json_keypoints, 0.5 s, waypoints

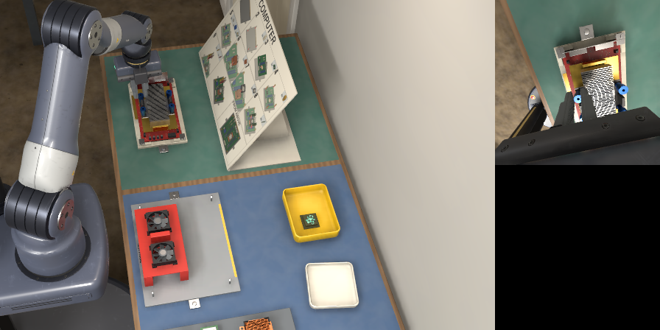R 305 426 878, 0 0 -100, 100 8 0, 14. Base. Camera 236 -845 2269, 17 57 -80, 98 -21 6
{"arm": {"points": [305.4, 426.4, 998.1, 288.4, 424.5, 878.2, 322.1, 427.3, 878.1]}, "base": [0.0, 0.0, 0.000]}

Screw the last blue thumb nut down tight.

{"arm": {"points": [311.0, 423.2, 998.1, 299.5, 441.5, 878.1, 321.9, 403.8, 878.2]}, "base": [0.3, -0.4, -0.001]}
